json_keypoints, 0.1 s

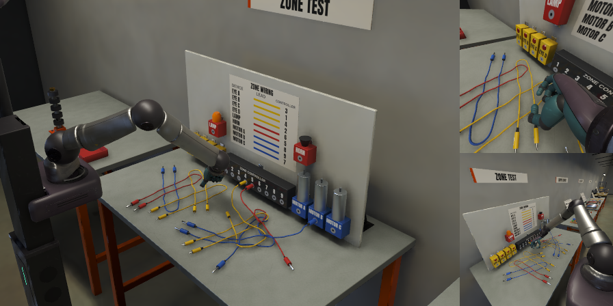R 554 -128 87, -24 40 -88, 85 53 1, 11, tips 17 28 106, 18 66 108, 6 43 74, -10 40 66, -21 39 60. Base. Camera -443 -1529 1077, 56 70 -45, 77 -64 -2
{"arm": {"points": [583.6, -175.9, 192.9, 541.0, -136.0, 86.9, 567.6, -119.3, 87.2], "thumb": [17.0, 28.2, 106.5], "index": [17.6, 65.9, 107.9], "middle": [6.3, 43.4, 74.1], "ring": [-10.0, 40.2, 66.1], "little": [-21.4, 39.1, 59.5]}, "base": [0.0, 0.0, 0.000]}

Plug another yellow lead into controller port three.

{"arm": {"points": [590.4, -163.6, 190.1, 536.7, -140.5, 84.1, 555.9, -115.9, 84.4], "thumb": [17.0, 28.0, 106.6], "middle": [5.5, 43.5, 74.3], "ring": [-10.0, 40.5, 66.5], "little": [-21.1, 39.4, 60.0]}, "base": [0.0, -0.2, 0.000]}
